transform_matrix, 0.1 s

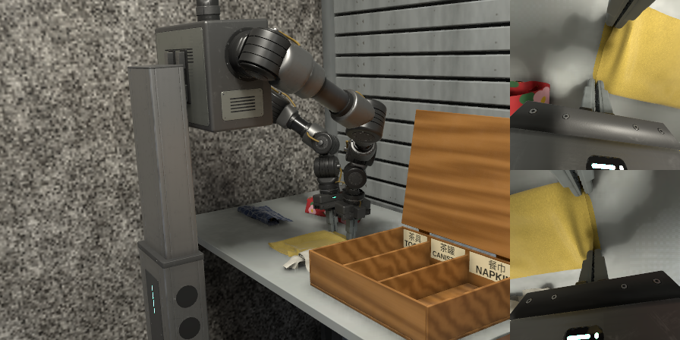R 493 -17 15, 0 13 -99, 100 1 0, 2. L 497 86 16, 0 -12 -99, -100 -1 0, 4. Base. Camera -636 -1492 639, 46 86 -21, 87 -48 -6
right matrix: -0.013 1.000 -0.003 0.493 0.992 0.013 0.129 -0.017 0.129 -0.002 -0.992 0.015; gripper: 0.002
left matrix: 0.010 -1.000 0.002 0.497 -0.993 -0.010 -0.118 0.086 0.118 -0.001 -0.993 0.016; gripper: 0.004
base: 0.000 0.000 0.000

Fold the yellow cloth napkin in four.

right matrix: -0.012 1.000 -0.005 0.490 0.992 0.013 0.127 -0.018 0.127 -0.004 -0.992 0.013; gripper: 0.000
left matrix: 0.010 -1.000 0.000 0.492 -0.993 -0.009 -0.116 0.087 0.116 0.001 -0.993 0.013; gripper: 0.000
